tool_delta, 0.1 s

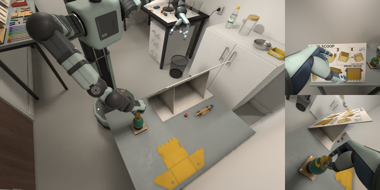R -15 561 329, -1 100 0, 91 2 42, 8, tips 13 24 105, 13 52 106, 6 38 53, -9 36 47. L 199 357 692, -44 70 -56, -78 1 62, 48, tips 12 2 105, 12 -81 105, 5 -36 62, -9 -33 55. Base. Camera 701, 1 79 62, 100 -2 0

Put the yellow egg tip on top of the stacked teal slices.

R486498500500500490492t501511497i502488496r500500500 L500499500500500500501t500500500i500500500m500500500r500500499 B500500500
